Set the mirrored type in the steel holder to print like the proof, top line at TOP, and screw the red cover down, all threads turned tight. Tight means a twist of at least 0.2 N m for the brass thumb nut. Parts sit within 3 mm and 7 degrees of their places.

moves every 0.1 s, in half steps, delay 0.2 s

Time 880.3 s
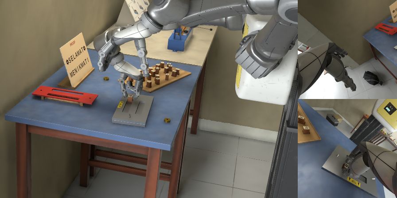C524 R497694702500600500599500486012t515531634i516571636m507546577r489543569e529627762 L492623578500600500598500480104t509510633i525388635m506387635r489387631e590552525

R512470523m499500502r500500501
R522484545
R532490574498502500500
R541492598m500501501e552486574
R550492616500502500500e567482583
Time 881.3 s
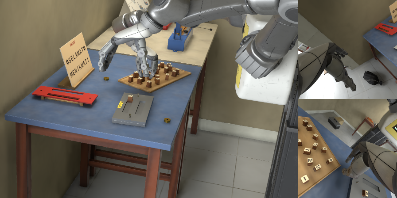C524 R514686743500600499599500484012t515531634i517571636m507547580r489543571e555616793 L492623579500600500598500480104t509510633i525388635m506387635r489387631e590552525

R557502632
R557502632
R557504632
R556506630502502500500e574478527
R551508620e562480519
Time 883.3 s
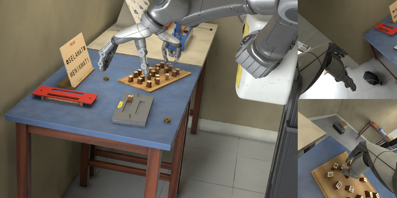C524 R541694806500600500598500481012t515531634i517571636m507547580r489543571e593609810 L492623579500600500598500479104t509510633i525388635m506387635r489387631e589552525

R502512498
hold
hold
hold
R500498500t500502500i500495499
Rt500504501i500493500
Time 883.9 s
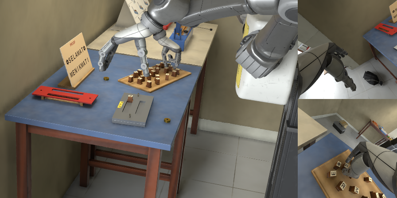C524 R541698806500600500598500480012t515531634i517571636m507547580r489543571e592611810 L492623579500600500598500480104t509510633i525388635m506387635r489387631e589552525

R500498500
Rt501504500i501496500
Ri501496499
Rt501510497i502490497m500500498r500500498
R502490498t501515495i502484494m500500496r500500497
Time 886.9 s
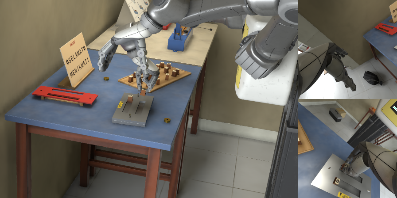C524 R509688700487599502598513487005t516535634i517563636m507549568r489546560e535623772 L492623578500600500598500479104t509510633i525388635m506387635r489387631e590552525

hold
Rt501512497i501488496
Rt501511497i501489496
Rt501511497
Rt501510497
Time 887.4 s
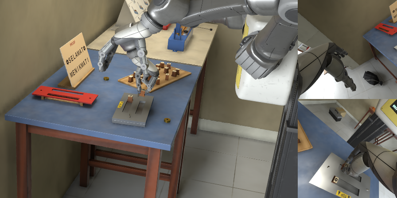C524 R509688700487599502598514487005t516535634i517563636m507549568r489546560e534623771 L492623578500600500598500480104t509510633i525388635m506387635r489387631e590552525

R503500505t501510497i502490497
Rt501511497i502489497
Rt501512496i502489496
hold
hold
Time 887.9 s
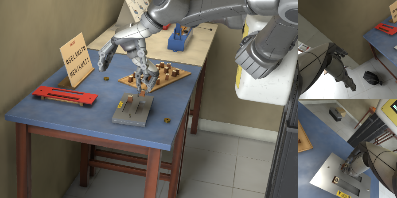C524 R509688700487599502598514487005t516535634i517563636m507549568r489546560e535623772 L492623578500600500598500479104t509510633i525388635m506387635r489387631e590552525

R502508500500504500500t502514496i502487495
R502518498500508500500t502517495i503484494
R504522501t502518495i503482494
R505520503t502519494i502482493
R505516503498500502500t502518494
R506510501t502516495i502484494
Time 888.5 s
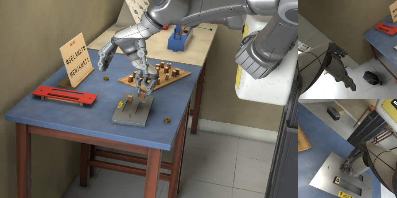C524 R509692700487599502598513483004t516536634i518563636m507549568r489546560e535626772 L492623578500600500598500479104t509510633i525388635m506387635r489387631e590552525

R508508502t502514496i503485495
R508508502t502513496i503486495
R501506504500500492500t502513496i502487495
R497504505499500485500t502512497i501488496
R495506505498500481500t502512497
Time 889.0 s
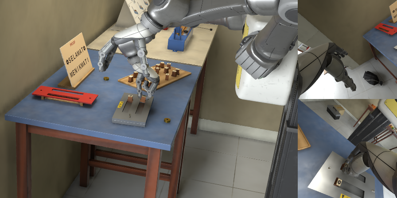C524 R510695700487599501598513483005t516535634i518563636m507549568r489546560e536628772 L492623578500600500598500479104t509510633i525388635m506387635r489387631e590552525

R495506503497500483500
R498502502498500489500
hold
Rt502511497i502489496
hold
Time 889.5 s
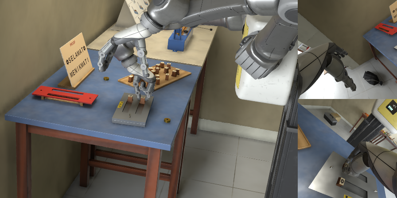C524 R509696701500600500599500483005t516535634i517563636m507549568r489546560e534630769 L492623578500600500598500480104t509510633i525388635m506387635r489387631e590552525

Rt501508498i501492498
Rt500503499i500497499
Rt500499500i499500500
Ri500501500
Rt500499500
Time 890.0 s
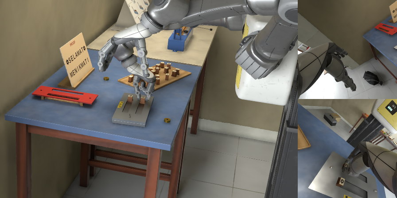C524 R509696701500600500599500483006t516534634i517564636m507549568r489546560e534630769 L492623578500600500598500480104t509510633i525388635m506387635r489387631e590552525

Ri500501500
Rt500497500i500503500
Rt499496500i499506500m500499503r500499503
Rm500499504r500498506
Rt500499500m500499508r500497507
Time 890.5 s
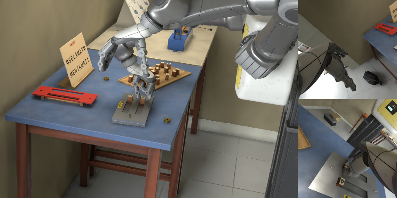C524 R509696701500600500599500483011t515531635i517568636m507549569r489546561e534630769 L492623578500600500598500480104t509510633i525388635m506387635r489387631e590552525

Rt500501500m500500505r500499506
Ri500499500m500501504r500500505
Rm500500502
R502488502i500499499m500500502r500500502
R502474502m500500502e496482499
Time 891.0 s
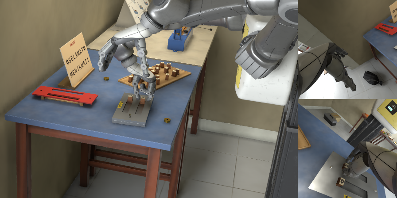C524 R509696701500600500599500483013t515530635i516571636m507548576r489544570e534630769 L492623578500600500598500479104t509510633i525388635m506387635r489387631e590552525

R502462500m500500502e496472501
R503458505
R508470522500506500500m500500502
R511484545500512500500m500499501
R516492575500520498500
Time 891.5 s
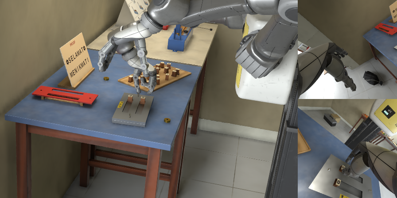C524 R510688702499600500598500482013t515530635i516571635m507548579r489544571e535624771 L492623578500600500598500480104t509510633i525388635m506387635r489387631e590552525

R519492598500526498500
R524492615500530500500e579478583
R526494624500532500500e588476581
R527494630500534500500e591470573
R525494629500534500500
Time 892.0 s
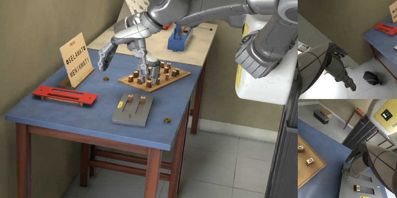C524 R514686728500600500591500459012t515530635i516571635m507547580r489544571e553619791 L492623579500600500598500479104t509510633i525388635m506387635r489387631e590552525

R527496630500534500500
R525498629500534500500
R527500630502534498500
R525500628502534498500e568476526
R525502628502534500500e563474521
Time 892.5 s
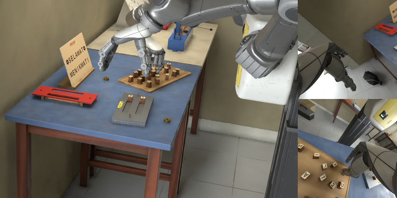C524 R521686762500600499574500433012t515530635i516571635m507547580r489544571e577613805 L492623579500600500598500479104t509510633i525388635m506387635r489387631e590552525

R525502628502534500500
R527504628500534500500
R526504626500532500500
R523506619502530500500
R519506606502528498500
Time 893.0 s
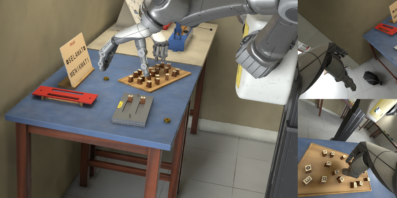C524 R527687796500600499549499413012t515530635i516571635m507547580r489544571e592609810 L492623579500600500598500479104t509510633i525388635m506387635r489387631e590552525

R516506581502522498500e502502498
R513504556502516500500e498502502
R506500532504510501500e498500500
R503500515
hold
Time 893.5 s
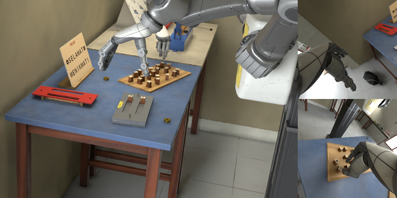C524 R531689816500600499532499405012t515530635i516571635m507547580r489544571e594609810 L492623579500600500598500480104t509510633i525388635m506387635r489387631e589552525

hold
R502498498500500500500
R502498498
R502500498
R503514496
